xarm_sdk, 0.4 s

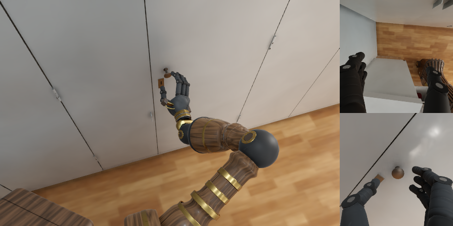R 647 -446 910, 100 -1 0, 0 -68 73, 74, tips 0 -46 145, 23 42 147, 0 46 147, -23 36 147. L 508 688 1045, 0 0 -100, 0 -100 0, 126, tips 0 76 145, 23 -74 147, 0 -74 147, -23 -74 147. Camera 6 -245 1865, 47 -15 -87, -29 -96 0
right.set_servo_cartesian([647.4, -445.9, 910.5, 90.2, -42.9, 89.4])
right.set_gripper_position(496)
right.move_thumb(0.0, -45.6, 145.2)
right.move_index(23.0, 41.5, 146.9)
right.move_middle(0.0, 45.7, 147.0)
right.move_ring(-23.0, 35.7, 147.1)
left.set_servo_cartesian([507.7, 688.4, 1045.0, 180.0, 0.0, 0.1])
left.set_gripper_position(850)
left.move_thumb(0.0, 75.8, 144.9)
left.move_index(23.0, -74.1, 146.5)
left.move_middle(0.0, -74.1, 146.5)
left.move_ring(-23.0, -74.1, 146.5)

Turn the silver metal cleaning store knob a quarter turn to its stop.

right.set_servo_cartesian([586.9, -420.5, 894.4, 90.3, -42.9, 82.6])
right.set_gripper_position(492)
right.move_thumb(0.0, -46.3, 145.1)
right.move_index(23.0, 44.7, 146.5)
right.move_middle(0.0, 44.6, 147.0)
right.move_ring(-23.0, 43.6, 146.3)
left.set_servo_cartesian([508.7, 687.9, 1045.4, 180.0, 0.0, 0.0])
